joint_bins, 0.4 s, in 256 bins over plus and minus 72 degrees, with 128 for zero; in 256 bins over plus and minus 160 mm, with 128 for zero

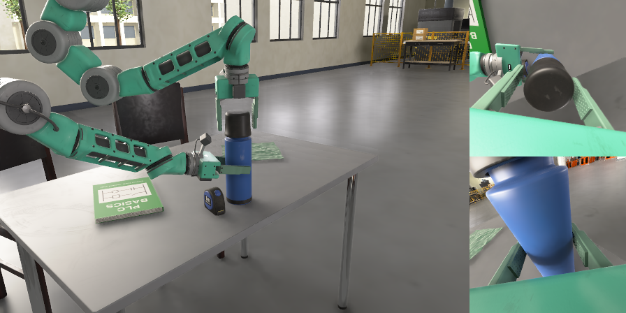R joints -67 10 36 17 54 37 116, 374 367 839, 77 62 -17, 63 -78 0, 73. L joints 14 -35 69 80 106 154 35, 362 362 959, -6 14 -99, 88 47 1, 87. Torso joints 345. Base. Camera 692 -605 1202, -31 90 -31, 95 32 -2

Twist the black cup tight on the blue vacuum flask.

128 127 127 131 130 127 126 146 135 127 129 129 143 126 194 214 127 128 128 128
